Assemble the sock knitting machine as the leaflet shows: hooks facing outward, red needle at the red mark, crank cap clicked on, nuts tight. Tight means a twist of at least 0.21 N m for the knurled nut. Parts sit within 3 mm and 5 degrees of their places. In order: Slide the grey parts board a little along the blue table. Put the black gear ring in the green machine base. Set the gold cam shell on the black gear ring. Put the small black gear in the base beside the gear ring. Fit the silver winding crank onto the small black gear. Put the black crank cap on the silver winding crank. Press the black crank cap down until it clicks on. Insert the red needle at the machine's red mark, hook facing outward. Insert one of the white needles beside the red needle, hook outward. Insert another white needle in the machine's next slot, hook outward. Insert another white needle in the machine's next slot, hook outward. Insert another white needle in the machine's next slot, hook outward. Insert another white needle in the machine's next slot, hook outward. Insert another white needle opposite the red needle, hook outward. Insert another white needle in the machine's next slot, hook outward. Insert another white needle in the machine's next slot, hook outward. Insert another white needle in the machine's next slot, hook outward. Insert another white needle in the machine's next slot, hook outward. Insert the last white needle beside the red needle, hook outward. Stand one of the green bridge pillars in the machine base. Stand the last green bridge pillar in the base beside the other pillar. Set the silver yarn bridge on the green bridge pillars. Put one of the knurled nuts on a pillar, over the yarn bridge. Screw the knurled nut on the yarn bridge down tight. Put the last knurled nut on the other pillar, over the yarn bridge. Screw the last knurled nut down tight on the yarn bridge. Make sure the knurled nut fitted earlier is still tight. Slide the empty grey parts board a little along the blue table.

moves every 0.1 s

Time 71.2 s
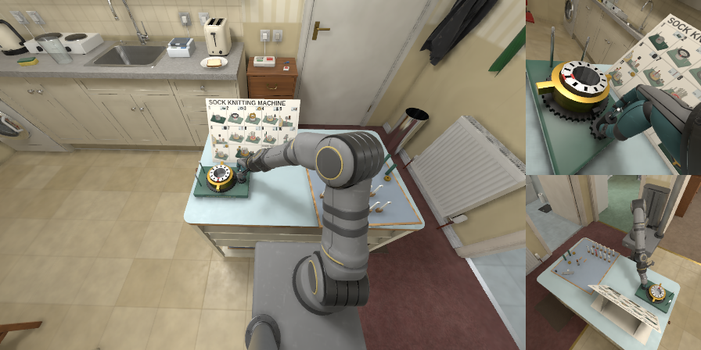C554 R477655364477597490455499589013t512521604i513557605m506538553e537557301

Rt500495500i500506500m500500505
Rm500500505
Rm500500505
Rm500499504
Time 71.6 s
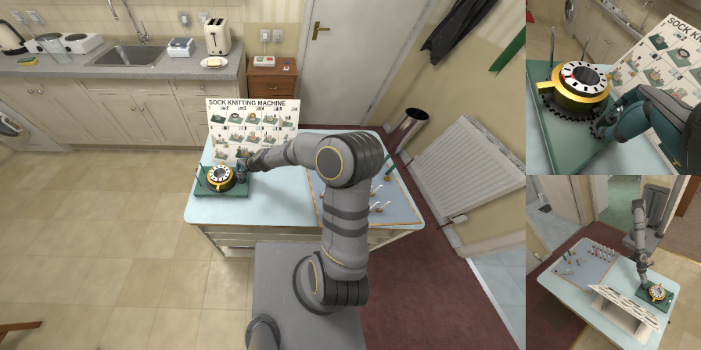C554 R477655364477597490455499589020t512517604i513562605m506537560e537557301

Rm500499503
R500494500
R501484500
R506477501500501499500
